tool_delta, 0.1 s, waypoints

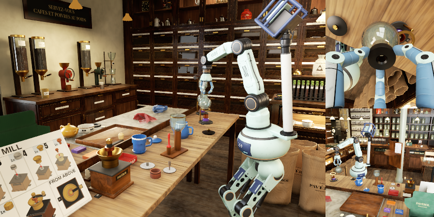R 342 257 1885, -2 100 0, 49 1 87, 44, tips 0 -27 145, 29 18 146, -24 15 145. Base. Camera 536, 0 20 98, 100 0 0

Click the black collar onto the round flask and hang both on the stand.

R485519501500499500486t500536479i454472466m541475467 B500500499
